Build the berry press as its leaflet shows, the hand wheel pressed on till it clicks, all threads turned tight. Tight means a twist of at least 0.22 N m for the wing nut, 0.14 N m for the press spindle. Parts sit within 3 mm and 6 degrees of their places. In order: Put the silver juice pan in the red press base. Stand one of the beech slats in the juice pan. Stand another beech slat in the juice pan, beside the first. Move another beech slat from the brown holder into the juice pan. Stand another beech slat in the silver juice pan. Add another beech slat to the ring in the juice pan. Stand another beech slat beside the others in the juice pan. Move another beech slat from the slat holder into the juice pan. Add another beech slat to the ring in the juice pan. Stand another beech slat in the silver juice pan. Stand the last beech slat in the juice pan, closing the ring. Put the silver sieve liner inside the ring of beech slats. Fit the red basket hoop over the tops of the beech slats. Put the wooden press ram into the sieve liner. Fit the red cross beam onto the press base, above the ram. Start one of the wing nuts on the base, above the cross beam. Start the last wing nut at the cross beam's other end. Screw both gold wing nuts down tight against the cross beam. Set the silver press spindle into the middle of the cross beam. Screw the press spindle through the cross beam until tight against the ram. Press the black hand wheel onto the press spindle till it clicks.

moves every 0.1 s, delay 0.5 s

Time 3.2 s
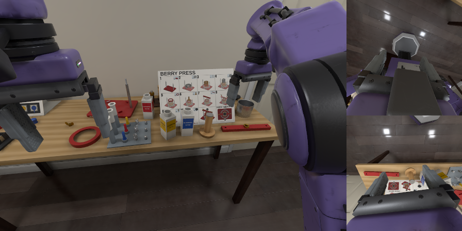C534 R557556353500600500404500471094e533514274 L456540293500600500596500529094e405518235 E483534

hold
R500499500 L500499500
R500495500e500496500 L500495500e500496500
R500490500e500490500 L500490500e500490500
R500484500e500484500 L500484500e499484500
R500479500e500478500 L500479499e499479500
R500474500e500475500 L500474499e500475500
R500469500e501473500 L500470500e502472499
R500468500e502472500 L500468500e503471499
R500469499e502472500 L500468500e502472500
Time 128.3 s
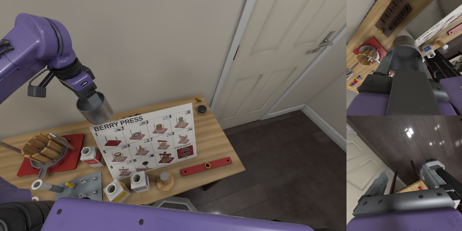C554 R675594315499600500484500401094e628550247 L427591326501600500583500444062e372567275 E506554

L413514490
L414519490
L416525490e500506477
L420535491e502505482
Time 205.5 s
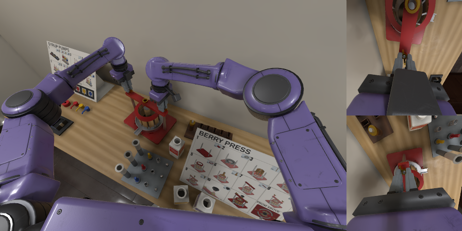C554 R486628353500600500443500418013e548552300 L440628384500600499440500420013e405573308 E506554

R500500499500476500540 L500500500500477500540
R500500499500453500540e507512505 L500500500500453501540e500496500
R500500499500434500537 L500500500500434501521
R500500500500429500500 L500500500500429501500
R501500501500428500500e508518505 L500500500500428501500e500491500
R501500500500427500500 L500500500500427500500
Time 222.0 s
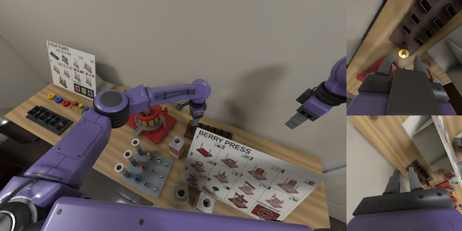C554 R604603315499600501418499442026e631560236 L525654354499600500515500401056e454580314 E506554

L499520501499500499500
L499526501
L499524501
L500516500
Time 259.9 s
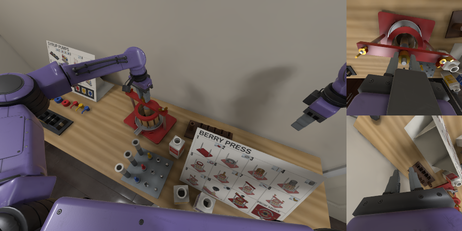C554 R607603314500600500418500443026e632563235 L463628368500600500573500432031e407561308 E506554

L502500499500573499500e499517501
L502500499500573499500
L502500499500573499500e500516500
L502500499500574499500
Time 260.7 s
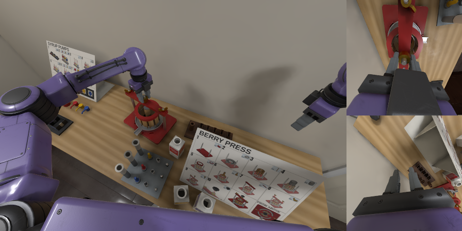C554 R607603314500600500418500443026e632563235 L463629368500600500425500434031e405571308 E506554

hold
hold
hold
hold
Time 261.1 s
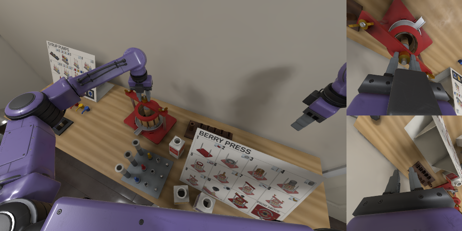C554 R607603314500600500418500443026e632563235 L463629368500600500401500512031e405576308 E506554

L501499499499488500510
L501499499500474500509
L501499499500455500500e499492500
L501499499500444500500
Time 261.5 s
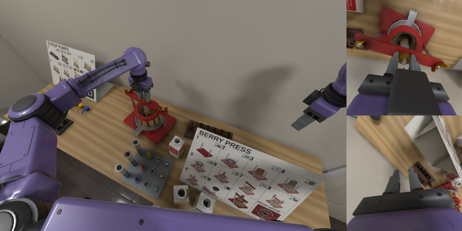C554 R607603314500600500418500443026e632563235 L463629368500600500410500544031e405578308 E506554

L501499499500444500500e501492501
L501499499500456500487
L500500500500490500500
L501500499500525499500
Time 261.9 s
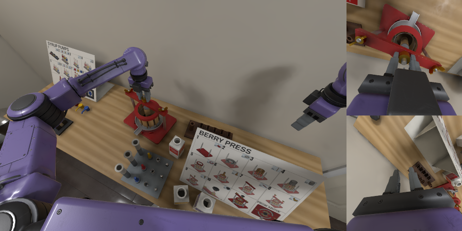C554 R607603314500600500418500443026e632563235 L463629368500600500404500529031e405577308 E506554

L501500499500553499500e499511499
L501500499500566499500
L501500499500568500500e502517500
L501500499500564499500
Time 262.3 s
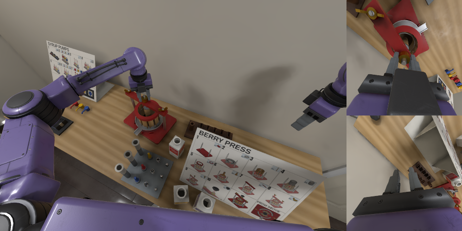C554 R607603314500600500418500443026e632563235 L463629368500600500404500473031e405574308 E506554

L501500500500545499500
hold
L502500500500510500500
hold
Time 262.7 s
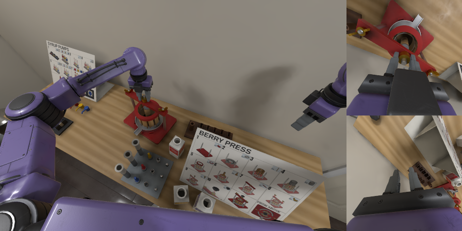C554 R607603314500600500418500443026e632563235 L463629368500600500403500526031e405576308 E506554

hold
hold
L501500500500500500500
hold
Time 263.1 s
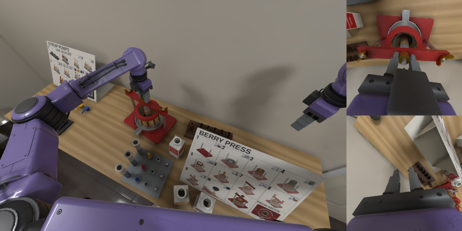C554 R607603314500600500418500443026e632563235 L463629368500600500426500567031e405580308 E506554

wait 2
L501500500500478500510
L502500500500456500509e500491501
L501500500500438500500
L500500500500439500488e500490501
L499500500500474500500
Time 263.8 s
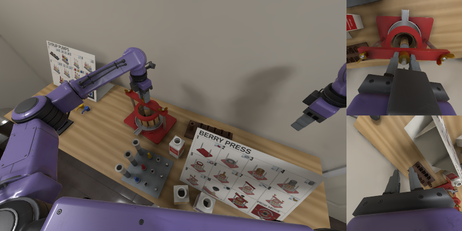C554 R607603314500600500418500443026e632563235 L463629368500600500427500568031e405580308 E506554

L501500498500515500500
L501500498500548500500e501510500
L501500498500558499496
L501499499499545499500
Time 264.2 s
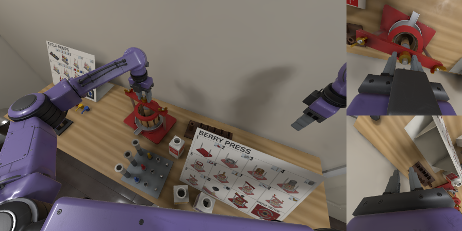C554 R607603314500600500418500443026e632563235 L463629369499600500404499528031e405577308 E506554

hold
L501499499500511500500
hold
hold
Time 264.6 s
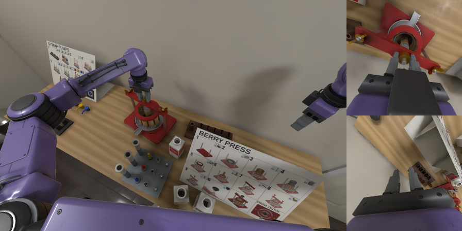C554 R607603314500600500418500443026e632563235 L463629368500600500408500539031e405577308 E506554

hold
L502499500500501500510
hold
L501500500
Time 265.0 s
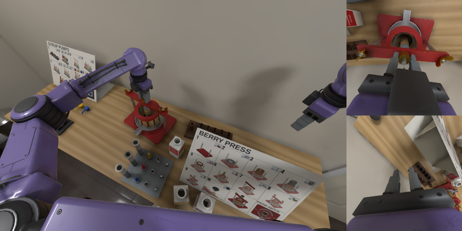C554 R607603314500600500418500443026e632563235 L463629368500600500423500564032e405579308 E506554

hold
R505506497 L498492499
R514517492 L497475498e498491500
R526532486 L491462495500491500500
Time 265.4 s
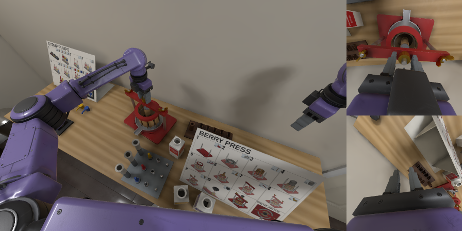C554 R607603314500600500418500443026e632563235 L463629368500600500424500565042e405579308 E506554

R537544480 L483457489500474500500
R544552477500499500514 L474462483500458500500
R546556475 L468471480500448500500e469475480
R547558474500499499517 L465479478500445500500e468481477
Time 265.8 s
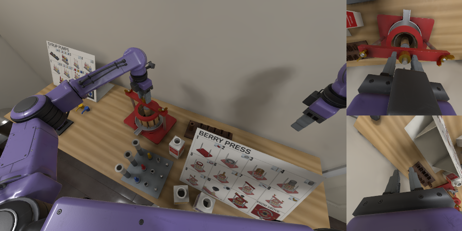C554 R608604314500600500418500443026e632563235 L463628368500600500424500565042e405579308 E506554

R547558475 L464485479499443500500e470485476
R548558475500499499521 L466488479499443500500e471485474
R548558475 L467490479499443500500e473488474
R548558474 L467491479500443500500e474491473
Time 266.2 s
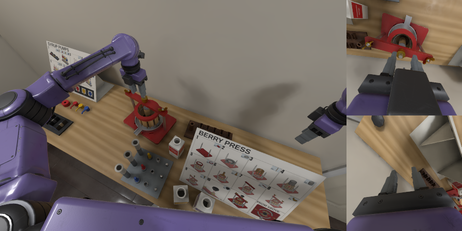C554 R620618308499600500418499443040e632577227 L457615365500600500409500540042e400572306 E506554

R548558474 L467493479500443500500
R547558474500499499500e487520490 L467494479499443500500
R547556476e491514494 L467495479499443500500
R543550478500499499500e494510498 L467494480499443500500
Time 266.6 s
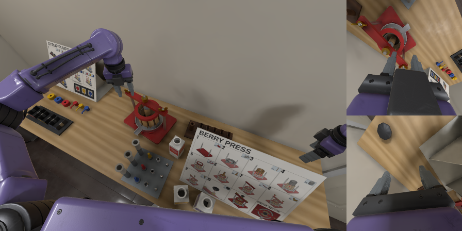C554 R636637299499600500418500442078e628594218 L446609358500600501403500477042e390565298 E506554

R535541482e496508501 L467494480499443500500
R524527488e499503501 L466494479499443500500
R513514493 L464494478499443500500
L463494477499443500500
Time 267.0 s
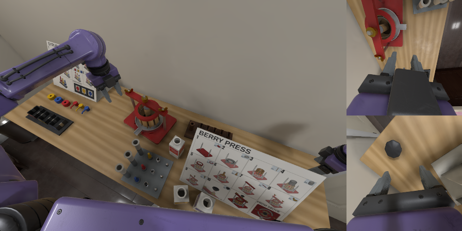C554 R651657291499600500419499441078e622606213 L435607351501600501436501423042e382563289 E506554

R502501499 L463494477499444500500
L465494479499450501500
L471495482499459501500
L479496487500472501500
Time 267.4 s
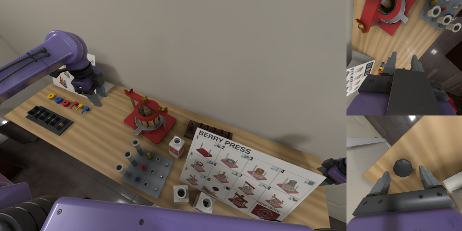C554 R662670285499600500419499441078e620608212 L424605344500600501497501400042e375562279 E506554

L488498492500485500500
L495499497500494500500
hold
hold
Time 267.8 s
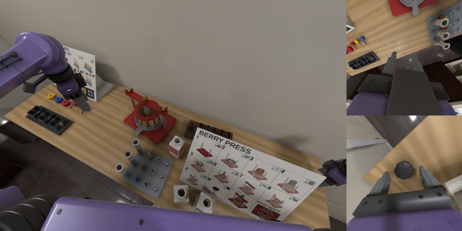C554 R663670285500600500419500441078e621608212 L413603337500600500555500417042e370564268 E506554

hold
R499508502e503495502
R499515503e505492503
R499520502
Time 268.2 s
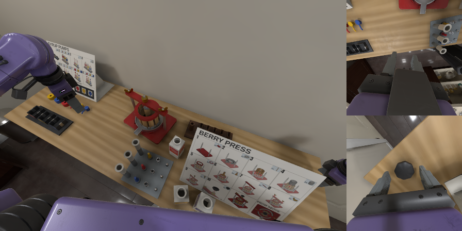C554 R663670285500600500419500441078e621608212 L408602334500600501570500428042e368567263 E506554

R500519501
R500513501
R500507500500500500460
R500502500500500500460
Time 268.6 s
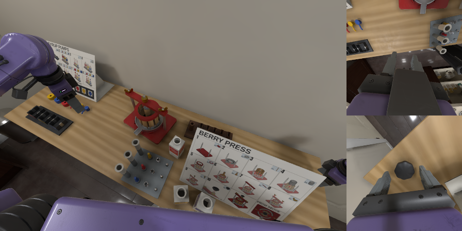C554 R663671285500600500419500441078e621608213 L408602334500600500570500428042e368567263 E506554

R500500500500500500460
R500500500500500500490
R499498500500500500490
R496486502500500500490
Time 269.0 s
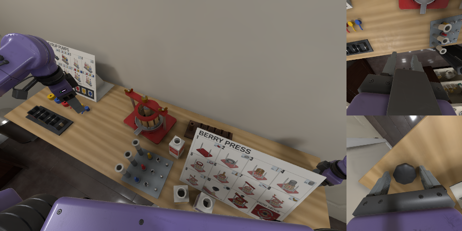C554 R662677286500600500419500441076e622606214 L408602334500600500570500428042e368567263 E506554

R489472505e503492494
R474462512500499500500e504489493
R459460518500498500500e505488496
R446462524e507486500
R440466527500497501500e509484506
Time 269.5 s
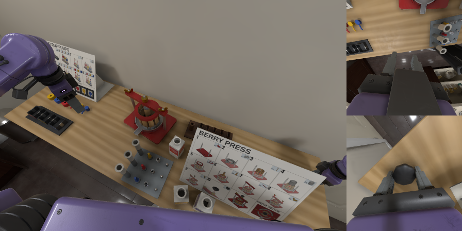C554 R662677286500600500419500441056e622607214 L408602334500600500570500428042e368567263 E506554

R436469529500497501500e511481512
R435470529500497501500e513478518
R435470529500497501500e515472524
R435471529500497501500e517463531
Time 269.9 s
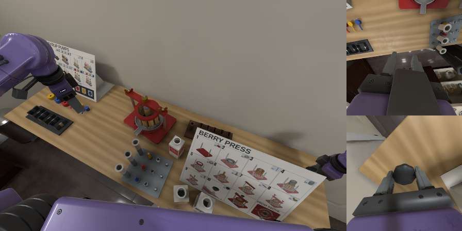C554 R654666290501600500420501440056e623603212 L408602334500600500570500428042e368566263 E506554

R437471528500497501500e518446537
R441472527500497501500
R450477522
R461483517
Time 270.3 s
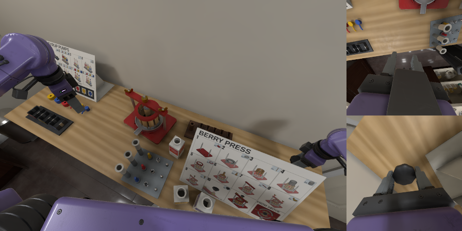C554 R633655299501600500422501438056e626598214 L408602334500600500570500428042e368566263 E506554

R476490510
hold
hold
R500499500
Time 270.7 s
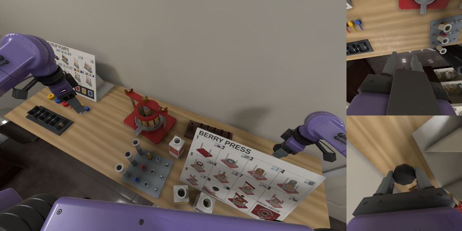C554 R613646308501600500424500435056e632582226 L408602334500600500570500428042e368567263 E506554

hold
hold
B499500503
B498500512
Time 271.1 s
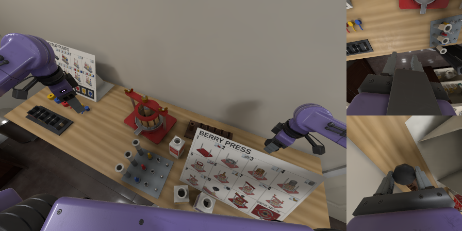C554 R605642312500600500424500435056e633567235 L408602334500600500570500428042e368567263 E506554

B496500526
R499500500 L499500499 B493500540
L497500499 B491500552
R498499500 L497500498 B489499562
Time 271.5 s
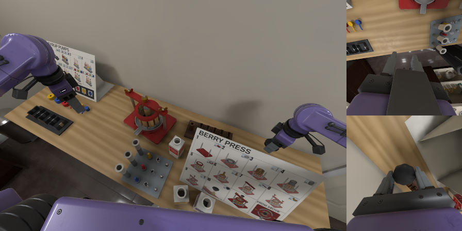C554 R605642312500600500424500435056e633567235 L408602334500600500570500428042e368567263 E506554

R499499500500499500500 B488499571
B486499576
R500499500 B486499579
L500500499 B486499581
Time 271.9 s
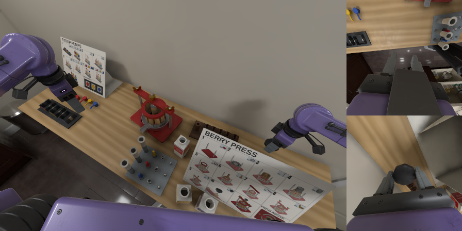C554 R605643312499600500424500435056e632567233 L408602334500600500570500428042e368566266 E506554

R499499500 B486499580
B487499576
R500500500 B488499569
B489499561
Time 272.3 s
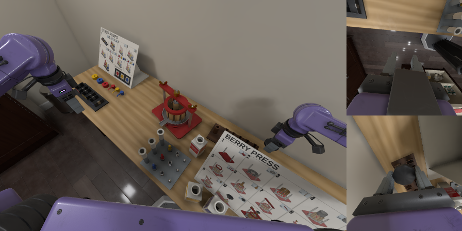C554 R605643312499600500425499434056e633566232 L408602334500600500570500428042e369567267 E506554

B491499551
L501499500 B493500539
R501500499 B496500525
L502500502 B498500511
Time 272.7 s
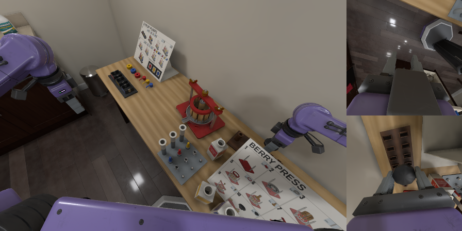C554 R605642312500600500425500434056e633566233 L408602334500600500570500428042e369567267 E506554

R502500499500501500500
hold
hold
hold
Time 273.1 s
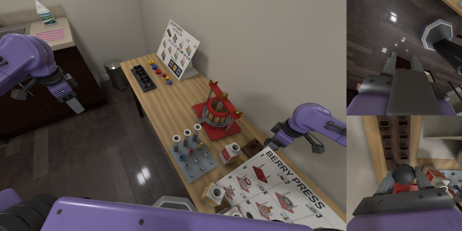C554 R605642312500600500425500434056e633566235 L408602334500600500570500428042e368567264 E506554

hold
E494500
E472500
E439500
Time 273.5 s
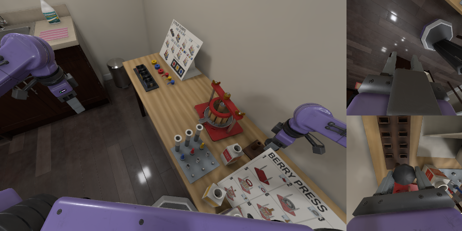C554 R605642312500600500424500435056e632567235 L408602334500600500570500428042e368567263 E506554

E405500
E383500
E379500
E394500
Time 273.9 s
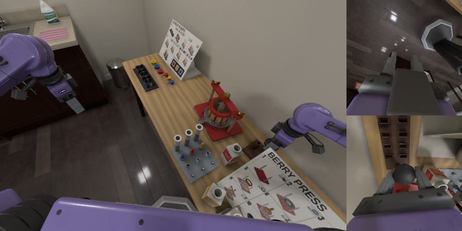C554 R604642313500600500425500434056e633567236 L407602333500600500570500429042e368567262 E505554

E427500
hold
hold
hold
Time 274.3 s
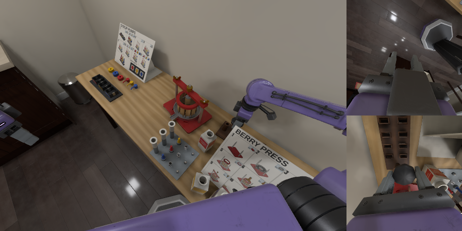C554 R568642346500600500454500411056e622567284 L377602294500600500591500459042e366567213 E484554

hold
hold
hold
R497483501
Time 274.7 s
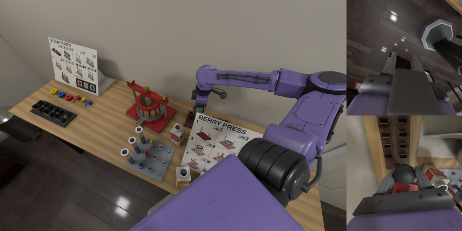C554 R530642361500600500483500401056e600567320 L364602254500600500599500489042e378567173 E466554

R491465503500501500500
R477449508
R462445513500502500500
R444452518e444436526
R431463522500502500500e429444528
R423476524e421459527
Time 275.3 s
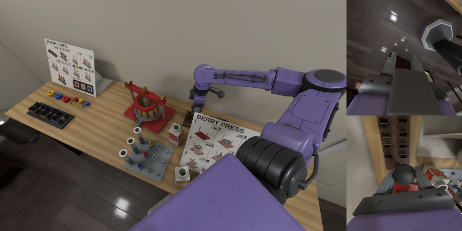C554 R529642362500600500484500401056e599567321 L364602252500600500599500490042e378567172 E466554

R419486525500502501500e418473524
R419492525501502501500e417487521
R418495525501502501500e417498516
R420497525e417508512
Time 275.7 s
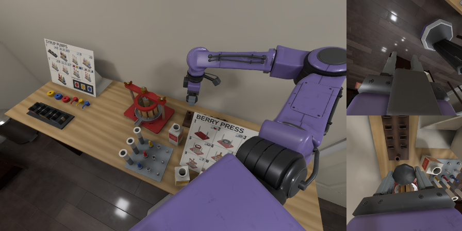C554 R519625366500600500482500402056e590552326 L364602253500600500599500490042e378567172 E466554

R423498524501501501500
R435498521
R450499517501501501500
R471499511
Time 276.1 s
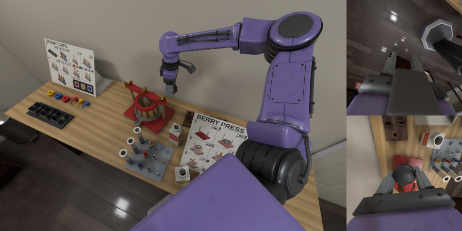C554 R493618374501600499480499402056e563540334 L364602253500600500599500490042e378567172 E466554

R487499506
hold
hold
hold
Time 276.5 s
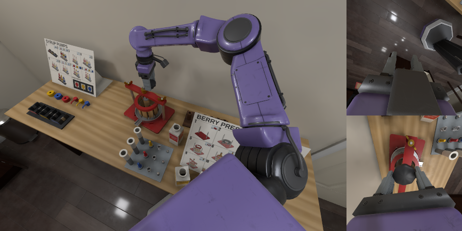C554 R468617381501600499479500402056e536543337 L364602252500600500599500490042e379567172 E466554

hold
hold
hold
R501500501
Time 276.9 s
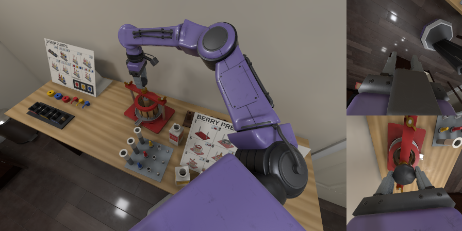C554 R460617384500600500478500402056e527547336 L364602253500600500599500490042e378567172 E466554

hold
hold
hold
hold
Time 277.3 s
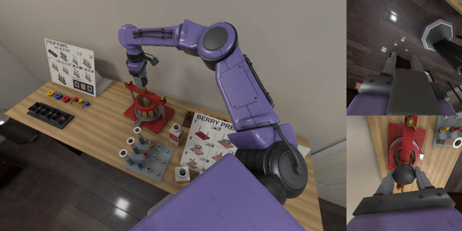C554 R460617384500600500478500402056e528547336 L364602253500600500599500490042e379567172 E466554

R500501500
R501503500
R501505500
R501507500
R500507500
R500507500
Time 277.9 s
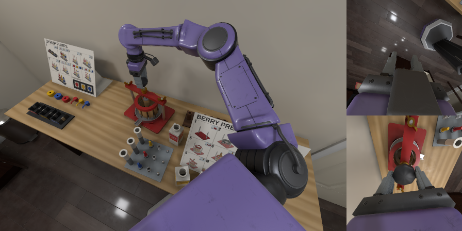C554 R460617384500600500478500402056e527547336 L364602253500600500599500490042e378567172 E466554

R500507499
R500507499
R500507500
R500507500
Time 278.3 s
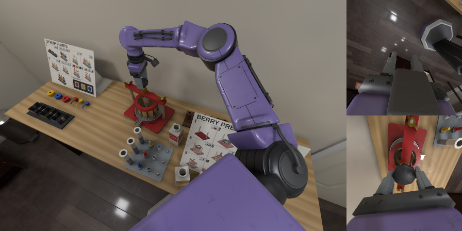C554 R461619384500600500478500402056e527547336 L364602253500600500599500490042e378567172 E466554

R500506500
hold
hold
hold
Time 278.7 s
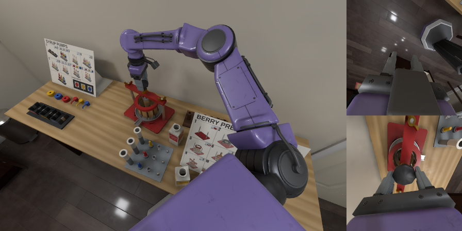C554 R460621384500600500478500402056e527548337 L364602253500600500599500490042e378567172 E466554

R500505500
R500508500
R500511500
R500513500
R500514500
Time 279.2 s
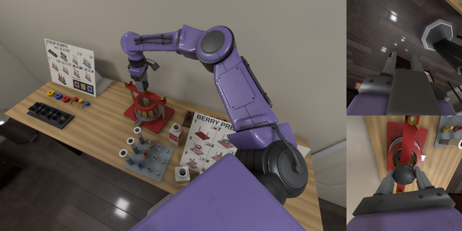C554 R460623384500600500478500402056e527549337 L364602253500600500599500490042e378567172 E466554

hold
R500513500
hold
hold
R500507500
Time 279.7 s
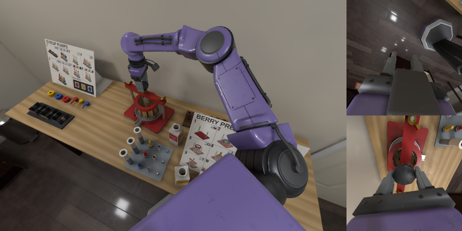C554 R460623385500600501478501402056e526549338 L364602253500600500599500490042e378567173 E466554

R500501500
R500499500
R500498500
hold
R500497500
